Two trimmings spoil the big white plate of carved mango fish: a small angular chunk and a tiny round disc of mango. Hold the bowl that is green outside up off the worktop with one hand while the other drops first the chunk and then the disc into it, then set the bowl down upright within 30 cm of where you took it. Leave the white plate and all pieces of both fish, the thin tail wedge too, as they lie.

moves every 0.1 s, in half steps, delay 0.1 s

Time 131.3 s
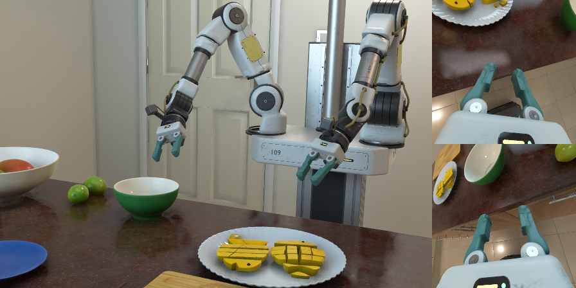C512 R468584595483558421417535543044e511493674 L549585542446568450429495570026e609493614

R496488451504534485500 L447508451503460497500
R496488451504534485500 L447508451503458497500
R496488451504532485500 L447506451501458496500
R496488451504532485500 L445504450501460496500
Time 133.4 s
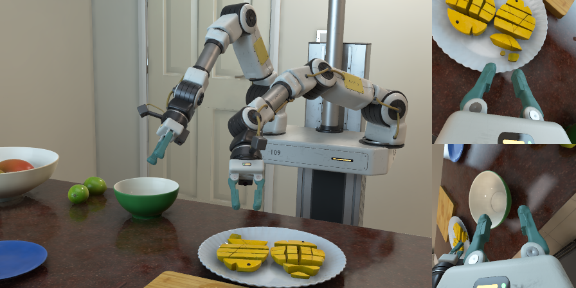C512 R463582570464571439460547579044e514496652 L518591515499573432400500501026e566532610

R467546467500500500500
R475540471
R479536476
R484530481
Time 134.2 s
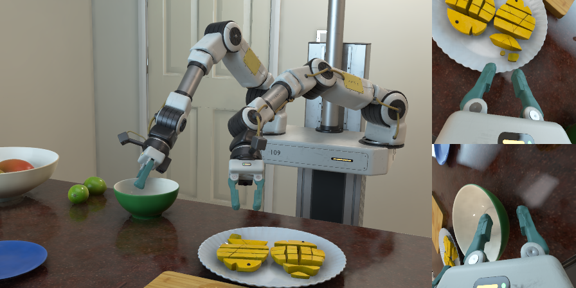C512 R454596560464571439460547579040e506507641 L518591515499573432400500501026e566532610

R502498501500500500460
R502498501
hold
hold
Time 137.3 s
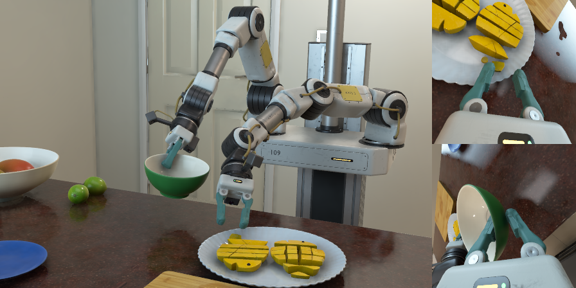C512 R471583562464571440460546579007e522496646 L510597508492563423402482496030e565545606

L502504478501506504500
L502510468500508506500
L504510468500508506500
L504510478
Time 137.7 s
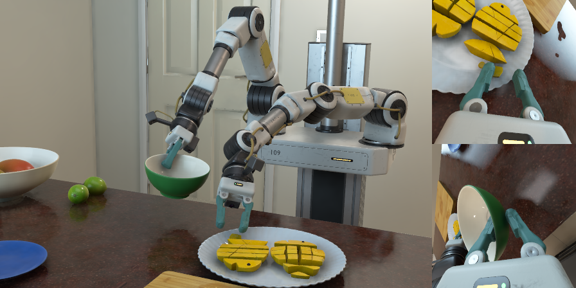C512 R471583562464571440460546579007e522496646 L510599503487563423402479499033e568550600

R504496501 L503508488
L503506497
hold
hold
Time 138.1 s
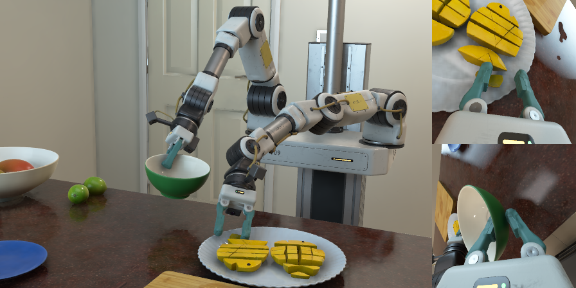C512 R471583562464571440460546579007e522496646 L510600500486563424402478500037e570554597

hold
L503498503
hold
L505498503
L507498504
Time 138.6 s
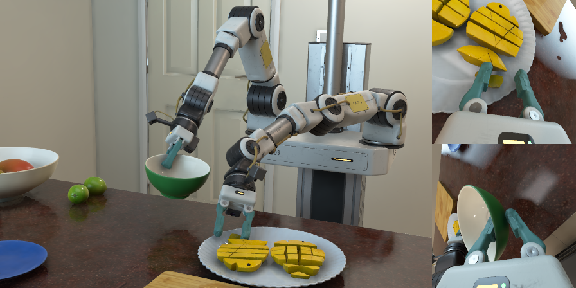C512 R471583562464571440460546579007e522496646 L510601500486563424402478500037e570554597

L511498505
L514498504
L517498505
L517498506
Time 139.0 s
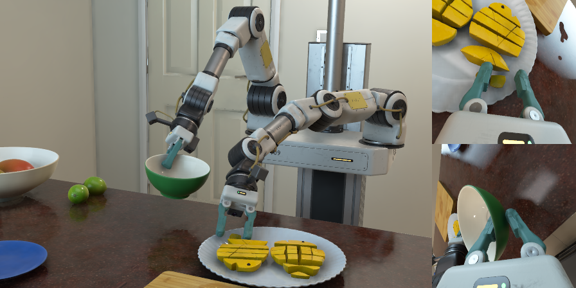C512 R471583562464571440460546579007e522496646 L512601500485563424402478501037e569550599

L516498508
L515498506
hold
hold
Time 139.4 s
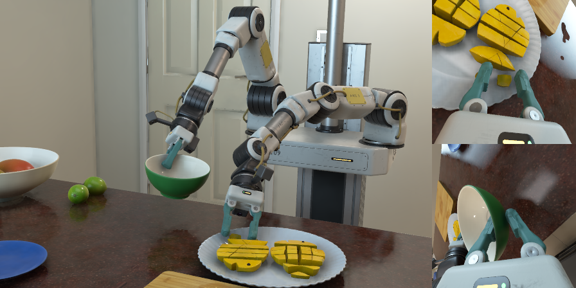C512 R471583562464571440460546579007e522496646 L514601501485563424402478501037e567546601

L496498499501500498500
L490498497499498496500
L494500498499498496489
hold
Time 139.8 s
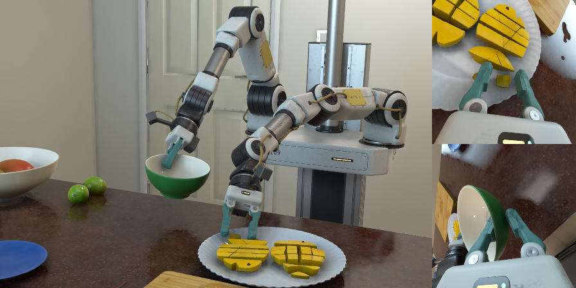C512 R471583562464571440460546579007e522496646 L512601501488563423402481500037e569551599

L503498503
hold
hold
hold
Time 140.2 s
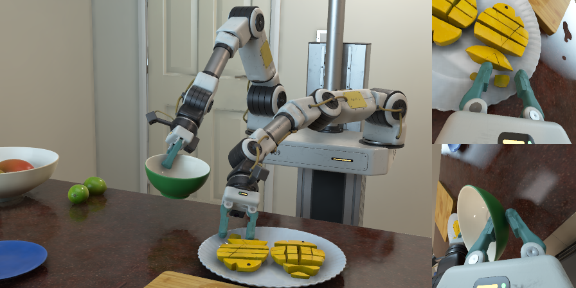C512 R471583562464571440460546579007e522496646 L512601501488563423402481500037e569551599

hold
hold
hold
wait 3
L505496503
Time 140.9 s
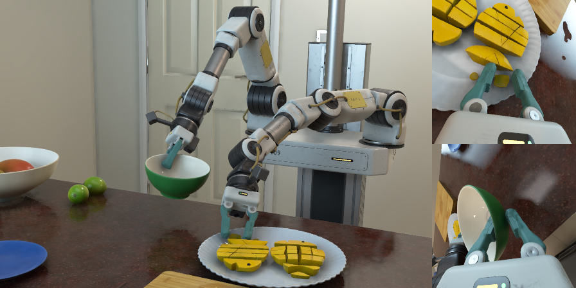C512 R471583562464571440460546579007e522496646 L512601501488563423402481500026e569551599

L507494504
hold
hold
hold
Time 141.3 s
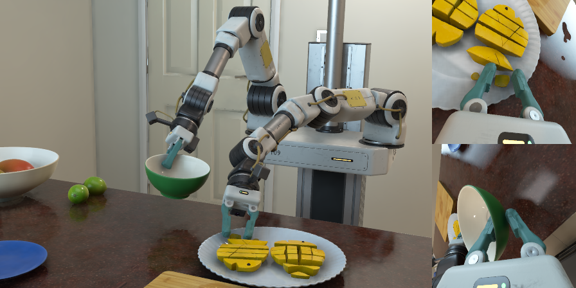C512 R471583562464571440460546579007e522496646 L513601501488563423402481500026e568550600

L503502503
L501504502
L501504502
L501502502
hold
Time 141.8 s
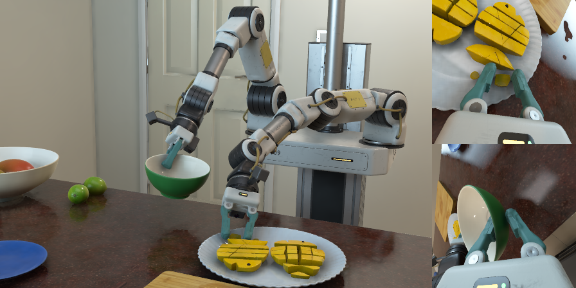C512 R471583562464571440460546579007e522496646 L512602501488563423402481500026e568551599

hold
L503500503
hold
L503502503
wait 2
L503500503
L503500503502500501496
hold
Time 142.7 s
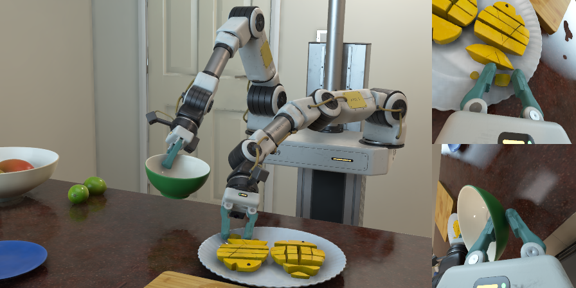C512 R471583562464571440460546579007e522496646 L512602501488563423402481500026e568551599

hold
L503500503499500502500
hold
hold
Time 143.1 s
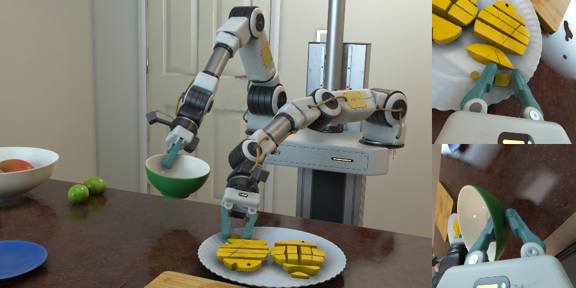C512 R471583562464571440460546579007e522496646 L512602501487563423402480500022e568551599

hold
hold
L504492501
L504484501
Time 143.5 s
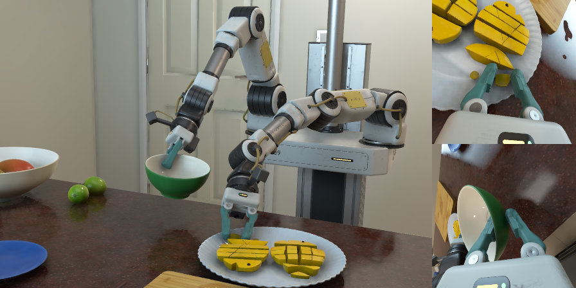C512 R471583562464571440460546579007e522496646 L512602501487563423402480500022e568551599

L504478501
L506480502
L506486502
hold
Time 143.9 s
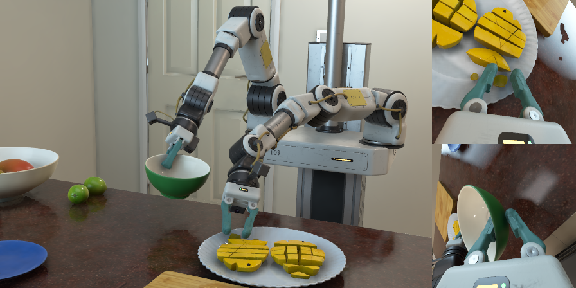C512 R471583562464571440460546579007e522496646 L512599501487563423402480500022e568548600

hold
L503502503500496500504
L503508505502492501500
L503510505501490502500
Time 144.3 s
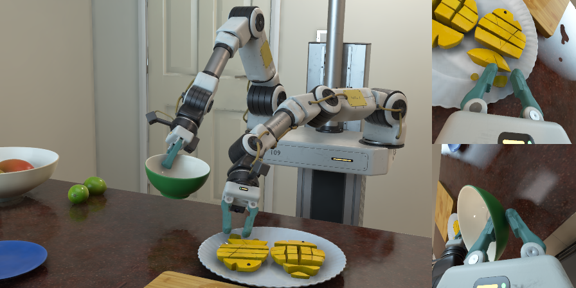C512 R471583562464571440460546579007e522496646 L512599501489563423402480497022e569550599

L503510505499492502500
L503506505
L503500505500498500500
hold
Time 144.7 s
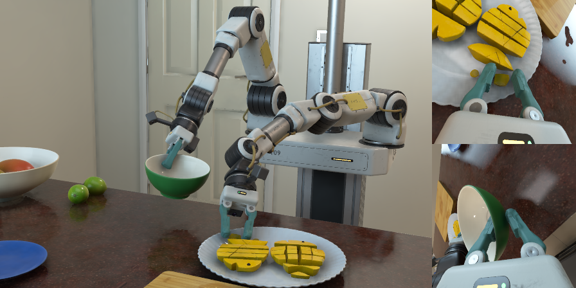C512 R471583562464571440460546579007e522496646 L512601501492563423402480493026e569553598

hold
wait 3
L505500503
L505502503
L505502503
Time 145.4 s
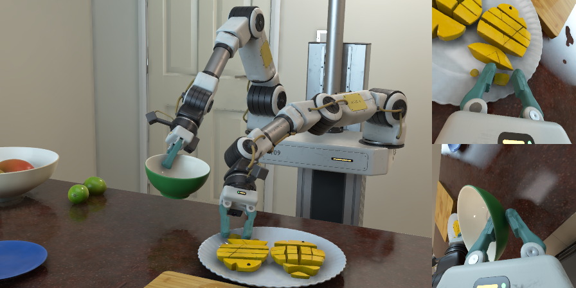C512 R471583562464571440460546579007e522496646 L512601501492564423402480493026e569554598

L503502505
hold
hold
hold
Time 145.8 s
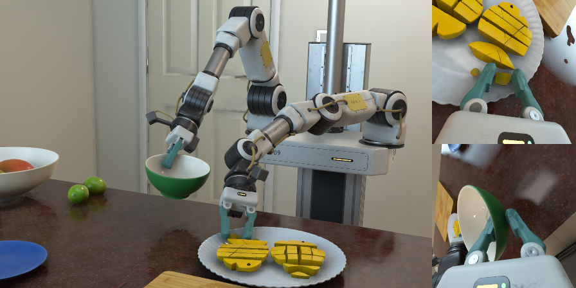C512 R471583562464571440460546579007e522496646 L512602501492563423402480493026e569554598

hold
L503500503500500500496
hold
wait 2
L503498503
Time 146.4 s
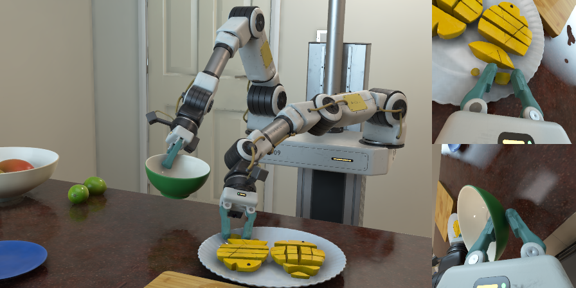C512 R471583562464571440460546579007e522496646 L512602502493563423402480493022e569554598

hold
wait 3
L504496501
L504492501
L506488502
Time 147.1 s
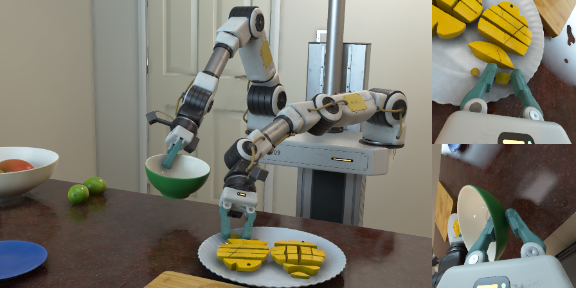C512 R471583562464571440460546579007e522496646 L512602501492563423402480493022e569554598

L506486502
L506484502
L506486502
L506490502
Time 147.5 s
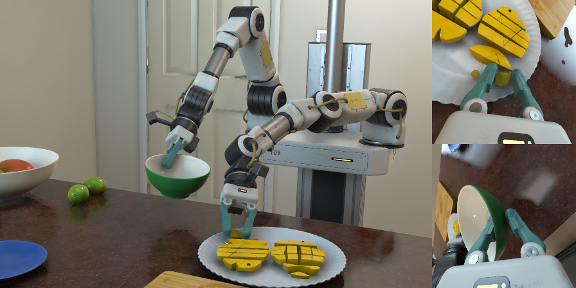C512 R471583562464571440460546579007e522496646 L513599501492563423402480493022e569552599

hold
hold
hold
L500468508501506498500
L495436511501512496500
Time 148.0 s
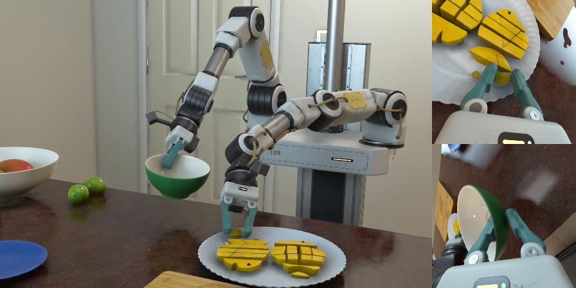C512 R471583562464571440460546579007e522496646 L513599501492564423402480493022e569550599

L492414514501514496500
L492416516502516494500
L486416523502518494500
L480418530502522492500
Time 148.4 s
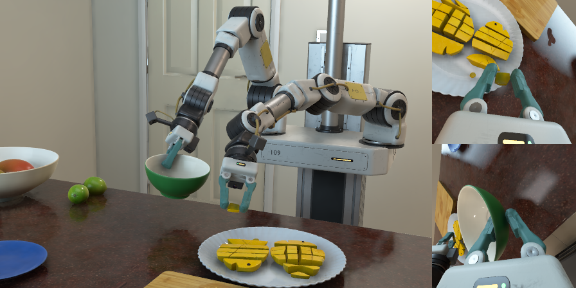C512 R471583562464571440460546579007e522496646 L510580504485565425401484506022e569537602

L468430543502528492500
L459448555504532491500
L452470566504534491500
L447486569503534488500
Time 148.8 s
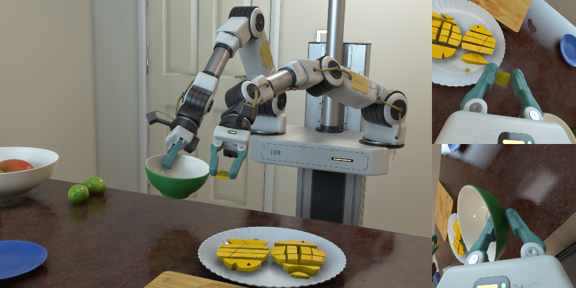C512 R471583562464571440460546579007e522496646 L502570513475567430403490524022e570527606

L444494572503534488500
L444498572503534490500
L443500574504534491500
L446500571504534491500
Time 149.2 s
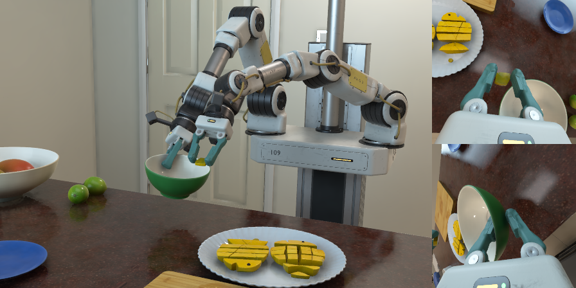C512 R471583562464571440460546579007e522496646 L489569530464571440413497549022e569525610

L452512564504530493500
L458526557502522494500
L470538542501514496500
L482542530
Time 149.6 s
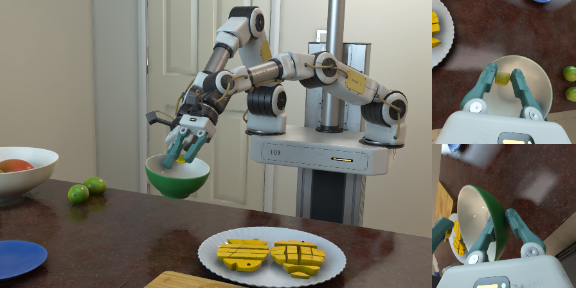C512 R471583562464571440460546579007e522496646 L479574541458574448422500563022e567528612

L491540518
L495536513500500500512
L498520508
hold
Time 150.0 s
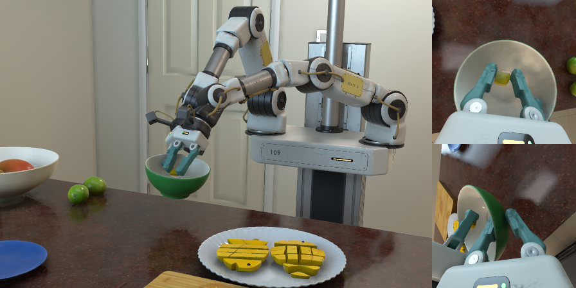C512 R471583562464571440460546579007e522496646 L477582544458574448423500564022e565531613

L503498503
hold
hold
hold
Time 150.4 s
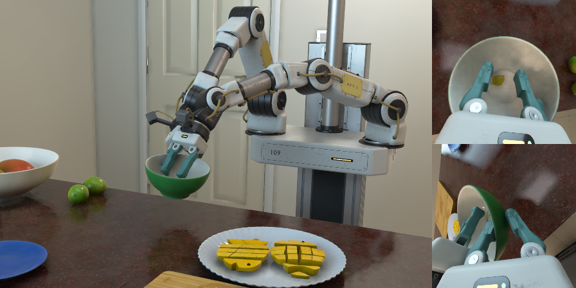C512 R471583562464571440460546579007e522496646 L477582544458574448423500564034e565531613

hold
L509472496490500508500e501476521
L513446489477500517500
L523430481472500522500
L536438474474502522500
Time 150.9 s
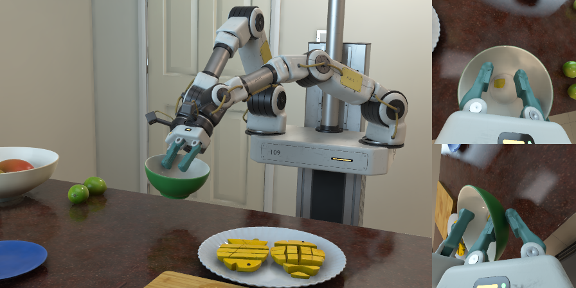C512 R471583562464571440460546579007e522496646 L479573542451563440423501564034e567523619

R504496501 L554460458477506523500
L568484445480510522522
L579502436486514521500
L578512440493518519500
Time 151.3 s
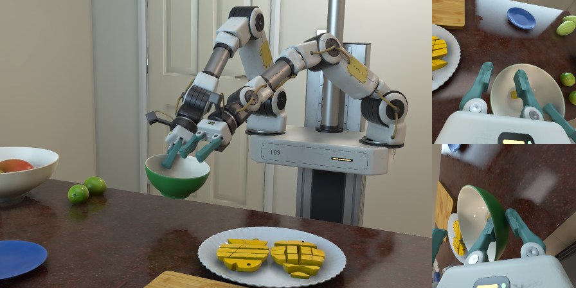C512 R471583562464571440460546579007e522496646 L494570529437545437428497570034e574513616

L575520443502524515500e588488395
L569524450508528510500e603506384
L555522463509526506500e600520396
L538520475508520502500
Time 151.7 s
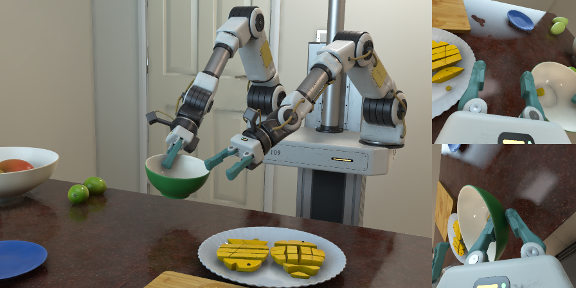C512 R471583562464571440460546579007e522496646 L506575520424543450442490581056e592513595

L527516482508518500500
L528516480507516498500
L534522474507518496500
L535540478513524491500
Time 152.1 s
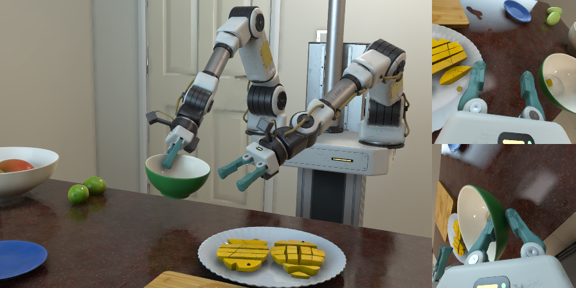C512 R471583562464571440460546579007e522496646 L511580515420547463452487587056e603520585

L531544483514530485500
L528544487515530481500
L526540488511528480500
L523538490509528482500
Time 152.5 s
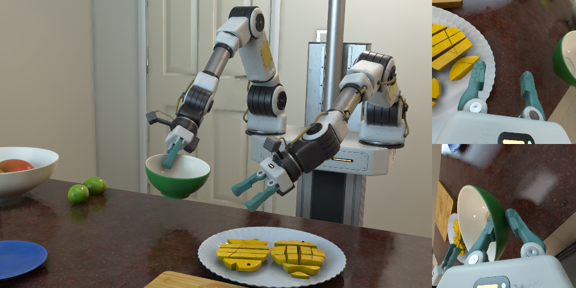C512 R471583562464571440460546579007e522496646 L516588512421559482467483593056e596527583

L521534491505526483500
L520536493503526482500
L520534493501516488500
L519530492502508494500
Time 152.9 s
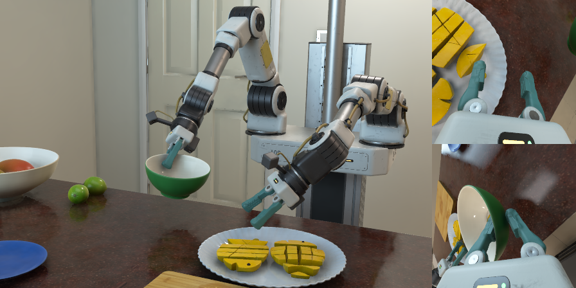C512 R471583562464571440460546579007e522496646 L520597510427569497481484597056e593541580

L512516495
L506506500
hold
hold
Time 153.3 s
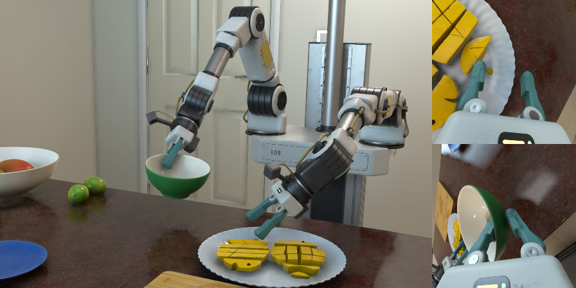C512 R471583562464571440460546579007e522496646 L521599509427569498482484597056e593545579

hold
hold
L499504502
L495510503498498499500
L495510503
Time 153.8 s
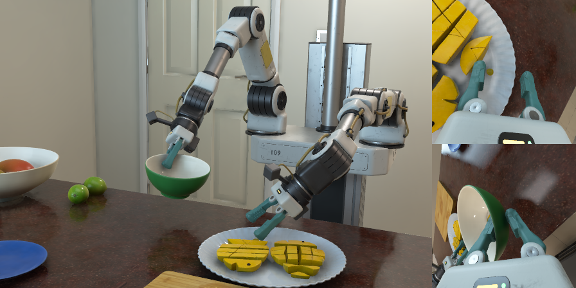C512 R471583562464571440460546579007e522496646 L521600509427569498482484597056e593547579

L497506503
L501504504
L503504505
L503500503
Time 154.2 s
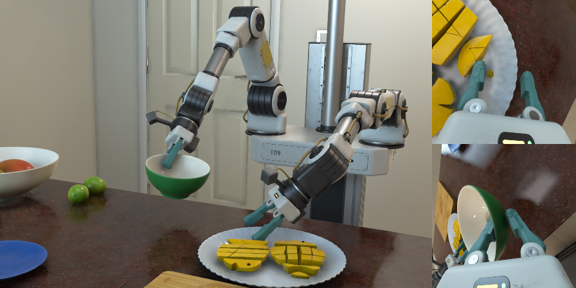C512 R471583562464571440460546579007e522496646 L520602509428569497481484597056e593547579

hold
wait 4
L501498504
hold
hold
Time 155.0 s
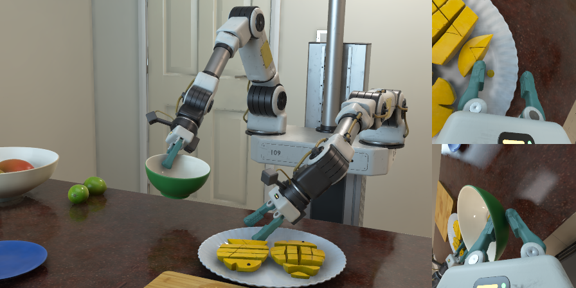C512 R471583562464571440460546579007e522496646 L520602509428569497481484597056e592548579

hold
L502496507502500501496
L502496509502500501493
L502496509502500499500
L502498509502500499489
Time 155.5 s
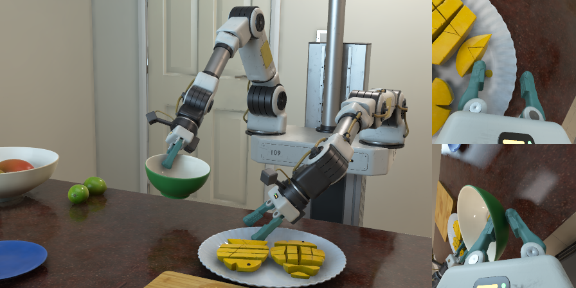C512 R471583562464571440460546579007e522496646 L520601510428569498481483597055e592547579

L502498509502502499500
L502498509502502499496
L502498509502500499500
L500496506502500499500
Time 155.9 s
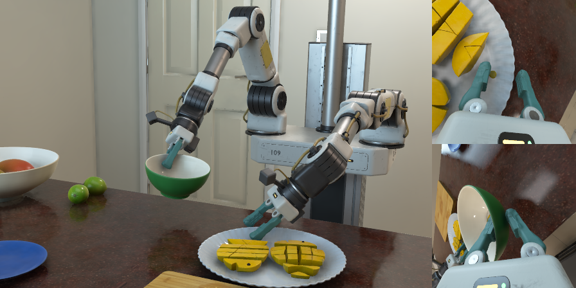C512 R471583562464571440460546579007e522496646 L520602511429570500482482597041e592547580

L501496504
L503498505
hold
hold
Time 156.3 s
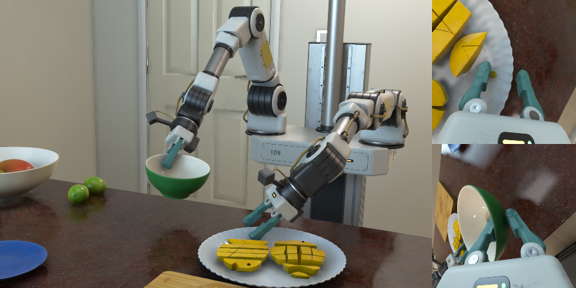C512 R471583562464571440460546579007e522496646 L519601511429570500482481596041e592548580

hold
hold
hold
hold
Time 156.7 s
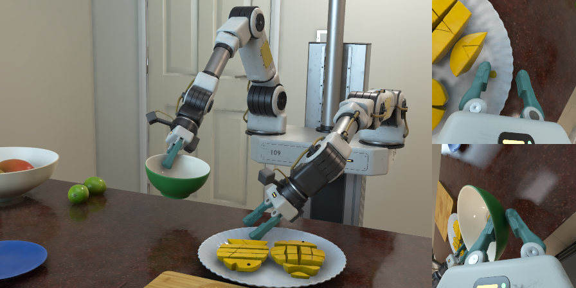C512 R471583562464571440460546579007e522496646 L519601511429570500482481596041e592548580

L502498507501500498500
L500498508502500494500
L499500510496500493500
L499500510489500493500
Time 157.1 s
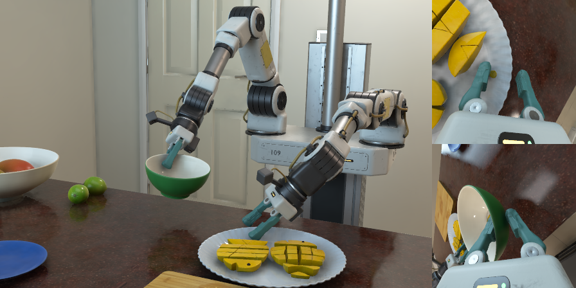C512 R471583562464571440460546579007e522496646 L519602512432573499481483597041e591547580

L499500510484500492500
L502500509482500491500
L502500507487500495500
hold
